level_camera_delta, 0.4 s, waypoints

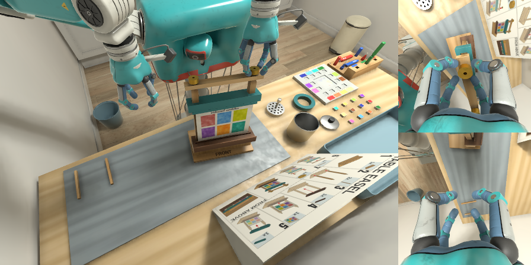R -152 340 332, 0 100 0, -53 0 -85, 40, tips 0 -27 123, 27 0 123, 0 27 123, -27 0 123. L 143 326 425, 4 98 -19, 70 -16 -69, 36, tips 0 25 123, 24 0 123, 0 -25 123, -25 0 123. Base. Camera 646, -2 83 55, 100 2 0

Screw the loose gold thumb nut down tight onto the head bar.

R500500500500500500501t500500500i500500500m500500500r500500500 L500500500496393520499t500500500i500500500m500500500r500500500 B500500500
